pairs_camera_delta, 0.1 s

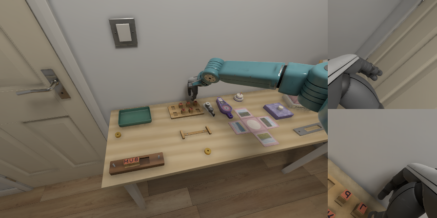R 143 -68 674, -1 72 70, -20 -68 70, 15, tips 15 26 124, 15 68 125, 7 44 74. L -474 -114 57, -13 -62 77, 99 -17 3, 96, tips 15 12 123, 21 -106 124, 4 -106 125. Base. Head -11 44. Camera 502, 0 -71 -70

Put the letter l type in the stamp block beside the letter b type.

R: position x=+1 y=+3 z=+4 rotation rx=+0.3 ry=+0.1 rz=-0.1 grip=-1 thumb thumb_x=+0 thumb_y=+0 thumb_z=+0 index index_x=+0 index_y=+0 index_z=+0 middle middle_x=+0 middle_y=-1 middle_z=-1 | L: position x=+0 y=+0 z=+0 | base forward=+0 left=+0 turn_left=+0.0 | head pan=+0.1 tilt=+0.0
